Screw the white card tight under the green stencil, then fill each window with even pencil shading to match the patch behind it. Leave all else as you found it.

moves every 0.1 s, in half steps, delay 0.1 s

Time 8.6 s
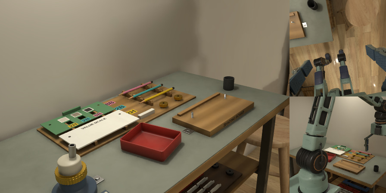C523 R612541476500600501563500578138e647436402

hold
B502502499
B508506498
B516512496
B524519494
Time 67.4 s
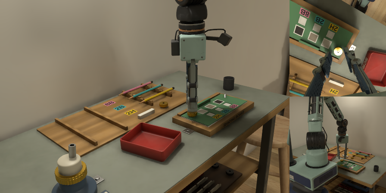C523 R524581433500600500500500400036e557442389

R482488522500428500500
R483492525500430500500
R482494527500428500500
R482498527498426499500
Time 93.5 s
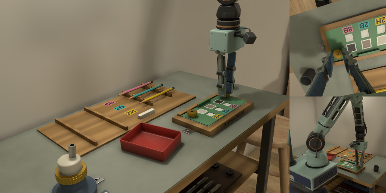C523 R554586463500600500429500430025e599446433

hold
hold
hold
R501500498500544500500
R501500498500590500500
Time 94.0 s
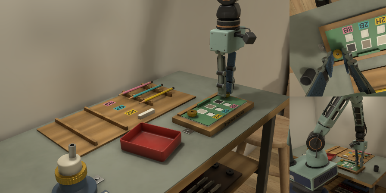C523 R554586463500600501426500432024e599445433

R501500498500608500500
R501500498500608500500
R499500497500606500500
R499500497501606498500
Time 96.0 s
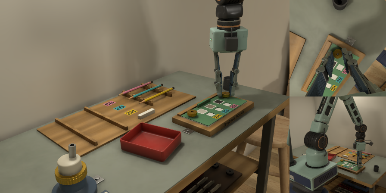C523 R555586462500600500599500489024e571442417

R499498502501606498500
R499498502501606498500
R500498500501606498500
R500498500501606498500
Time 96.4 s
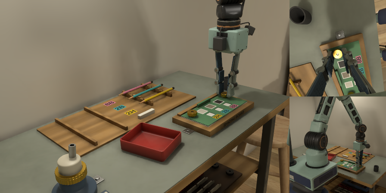C523 R554586462500600500561500421024e566443414

R500498500501606498500
R502498501501608498500
R500500500500496500500
hold
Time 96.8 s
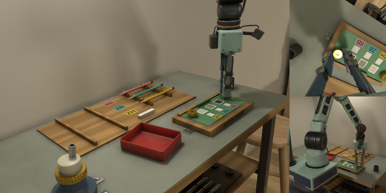C523 R554586462500600500497500400025e559445410

hold
hold
hold
R500500500500512500500
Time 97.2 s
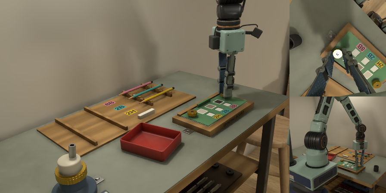C523 R554586462500600500519500402024e561445411

R500500500500526500500
R500500500500534500500
R500500500500534500500
R500500500500528500500
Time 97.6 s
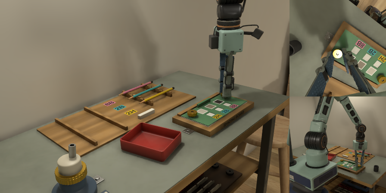C523 R554586462499600500502500400025e560445410

R501500498500520500500
R500500500500514500500
R501500498500512500500
R501500498500512500500
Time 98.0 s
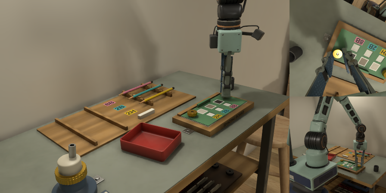C523 R554586462499600500489500401026e559445410

R501500498500514500500
R500500500498522499500
R500500500498530499500
R500500500500534500500
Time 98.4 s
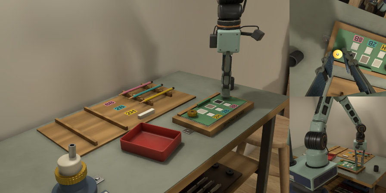C523 R554586462500600500477499403026e558446409

R501500498501534498500
R501500498501534498500
R498500499500532500500
R500500500500520500500
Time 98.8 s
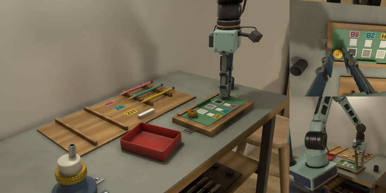C523 R554586462500600500453500412026e555447408

hold
hold
R500500500500508500500
R500500500500514500500
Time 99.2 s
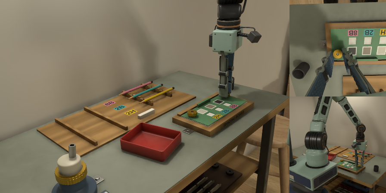C523 R554586462500600500448500415025e555447407

R500500500500518500500
R500500500500518500500
R500500500500518500500
R500500500500518500500
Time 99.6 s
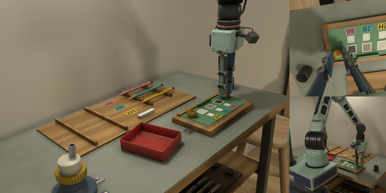C523 R554586462500600500437500422025e553448407

R500500500500520500500
R500500500500496500500
hold
R500500500500496500500
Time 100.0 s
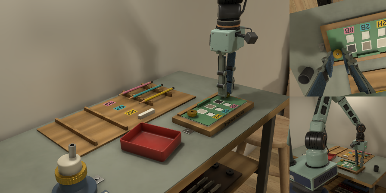C523 R554586462500600500435500424025e553448406

hold
hold
R500500500500500500512
hold
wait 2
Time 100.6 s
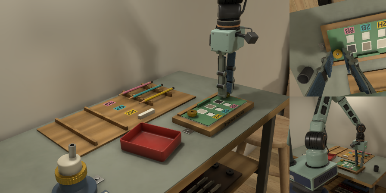C523 R554586462500600500435500424033e553448406

R500494500500498500500
R497476501502494504500
R491458504505486507500
R476458509509470512500
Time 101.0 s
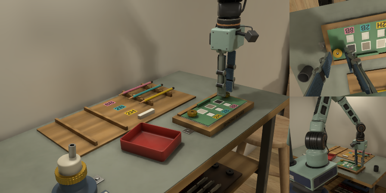C523 R554584462499600501436500423036e555446405

R460470516511458518500
R453480521510454522500
R449486524509454524494
R447494523509454524500
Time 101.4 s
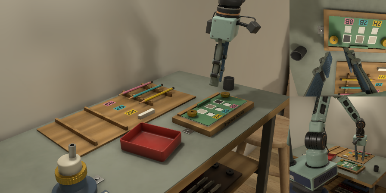C523 R547576465486599506460500408036e565441405

R448498521506452525500
R448500521504452525500
R448502521501454526500
R447504520498454527500
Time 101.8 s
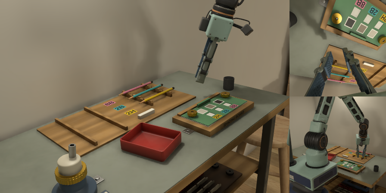C523 R536576470467594502494500400030e569442413

R448504518497454526500
R449506516494454526500
R447508515492452525500
R447510515490452524500
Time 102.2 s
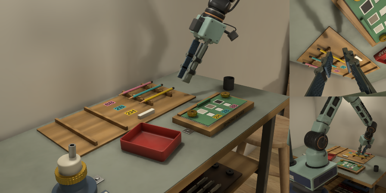C523 R524576474452586485529500404030e568450428

R448512514489454523500
R449514512487454522500
R451520508486458520500
R453526498491474511500
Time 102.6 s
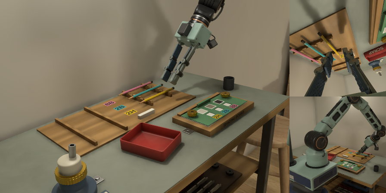C523 R513579477448575459562499421030e564465444

R459528490497490505500
R476516490
hold
R499500502
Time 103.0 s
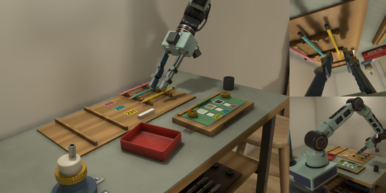C523 R505584475451571449571499430030e560475449

hold
hold
R500502500500500500490
R493514492
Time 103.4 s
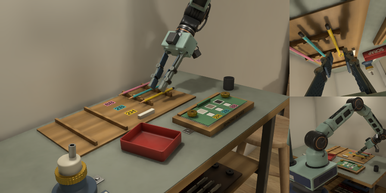C523 R504584476450571450571500429030e560475449

R486526485
R482528483500502500500
R484524484
R489518487e486508496
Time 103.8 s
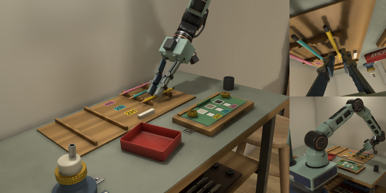C523 R501589473450571450570500429020e558477450

R492514490
R494506494
hold
hold
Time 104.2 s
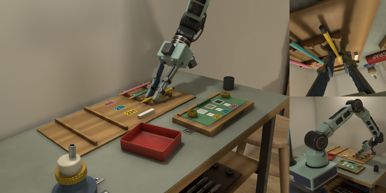C523 R500591471450571450570500429020e556478449

R502500501500500500480
hold
hold
hold
hold
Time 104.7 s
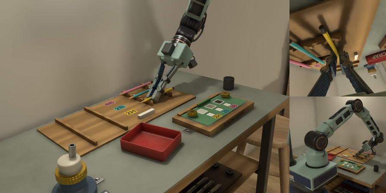C523 R500591471450571450570500429008e556478449

hold
hold
hold
R500474500504500498500
R501448498508500493500
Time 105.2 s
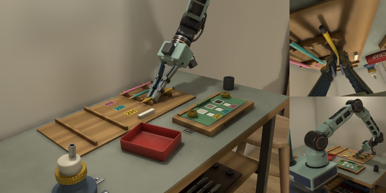C523 R500591471450571450570500429007e556478449

R508436491518498481500
R516442484527498469500
R523448476533500464500
R531452471536500463500
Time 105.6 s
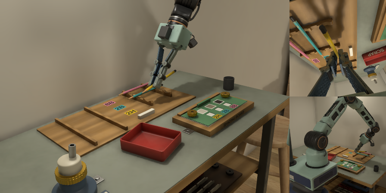C523 R502578469462585463570500429007e555464436

R536460466536498463500
R539466460537498461500
R541472457535500460500
R544478456534500462500
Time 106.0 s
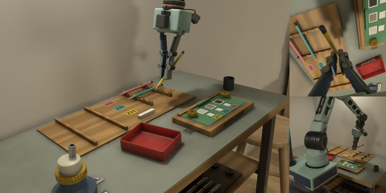C523 R510570461487598488571501429007e555449412

R546484457534500462500
R547488456537500461500
R546492453537500461500
R546496453537500461500e472514401
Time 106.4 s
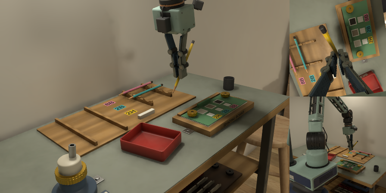C523 R520566451513598514570501429007e555443391

R547502456537500461500
R547506456537500461500
R546514457537500461500
R540520459533500464500
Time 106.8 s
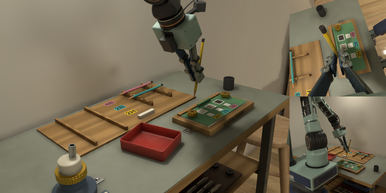C523 R530567441538584539571501429007e549448370

R531534467523500476500
R522542478512500488500
R513530489
hold
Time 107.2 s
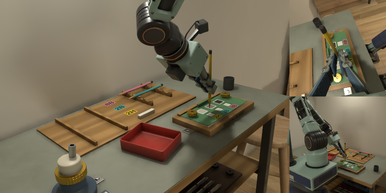C523 R536575435550570551571500429007e540460355

hold
R500500500
hold
R498502499
R498504496
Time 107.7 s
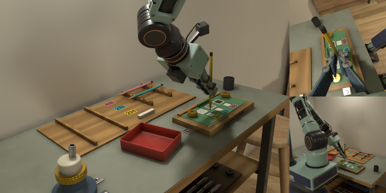C523 R536575435550571550571500429007e540461355

R498506496
R498506499
R500506500
R500506500
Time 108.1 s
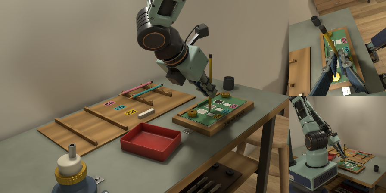C523 R536576434550571550571500429007e539461354

R500504500
R500504500
R500504500
R500504500
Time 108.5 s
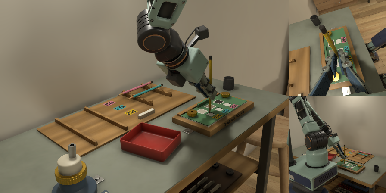C523 R536577434550571550571500429007e538462354

R500500500
hold
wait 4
R500500504
R500500507
